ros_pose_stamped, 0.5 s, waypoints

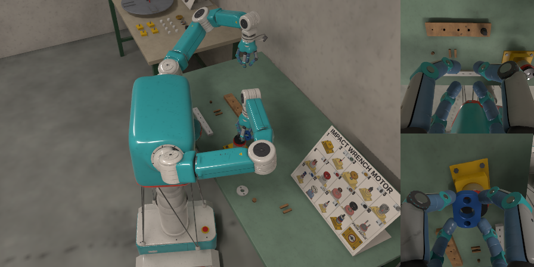R 367 -14 181, 0 0 -100, -80 60 0, 41, tips 0 -27 123, 27 0 123, 0 27 123, -28 0 123. L 403 298 332, 0 -1 -100, 91 -42 0, 26, tips 0 19 123, 20 0 124, 0 -20 123, -20 0 123. Base. Camera 105 -1058 1329, 4 68 -73, 100 -7 -2
right_pose: {position: {x: 0.3672, y: -0.0135, z: 0.1814}, orientation: {x: -0.449, y: 0.894, z: 0.000, w: 0.001}}
right_gripper: {position: 0.0410}
right_thumb: {thumb_x: 0.0000, thumb_y: -0.0271, thumb_z: 0.1229}
right_index: {index_x: 0.0265, index_y: 0.0000, index_z: 0.1230}
right_middle: {middle_x: 0.0000, middle_y: 0.0273, middle_z: 0.1230}
right_ring: {ring_x: -0.0277, ring_y: 0.0000, ring_z: 0.1231}
left_pose: {position: {x: 0.4030, y: 0.2985, z: 0.3322}, orientation: {x: 0.842, y: 0.539, z: -0.002, w: 0.002}}
left_gripper: {position: 0.0256}
left_thumb: {thumb_x: 0.0000, thumb_y: 0.0192, thumb_z: 0.1231}
left_index: {index_x: 0.0197, index_y: 0.0000, index_z: 0.1235}
left_middle: {middle_x: 0.0000, middle_y: -0.0198, middle_z: 0.1229}
left_ring: {ring_x: -0.0198, ring_y: 0.0000, ring_z: 0.1232}
base: {forward: 0.0000, left: 0.0000, turn_left: 0.000}

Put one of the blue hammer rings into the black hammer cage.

right_pose: {position: {x: 0.3455, y: 0.0272, z: 0.1677}, orientation: {x: -0.530, y: 0.848, z: 0.002, w: 0.002}}
right_gripper: {position: 0.0262}
right_thumb: {thumb_x: 0.0000, thumb_y: -0.0167, thumb_z: 0.1191}
right_index: {index_x: 0.0118, index_y: 0.0000, index_z: 0.1177}
right_middle: {middle_x: 0.0000, middle_y: 0.0116, middle_z: 0.1169}
right_ring: {ring_x: -0.0120, ring_y: 0.0000, ring_z: 0.1170}
left_pose: {position: {x: 0.4031, y: 0.2985, z: 0.3322}, orientation: {x: 0.842, y: 0.539, z: -0.002, w: 0.002}}
left_gripper: {position: 0.0255}
left_thumb: {thumb_x: 0.0000, thumb_y: 0.0188, thumb_z: 0.1227}
left_index: {index_x: 0.0194, index_y: 0.0000, index_z: 0.1232}
left_middle: {middle_x: 0.0000, middle_y: -0.0199, middle_z: 0.1229}
left_ring: {ring_x: -0.0198, ring_y: 0.0000, ring_z: 0.1233}
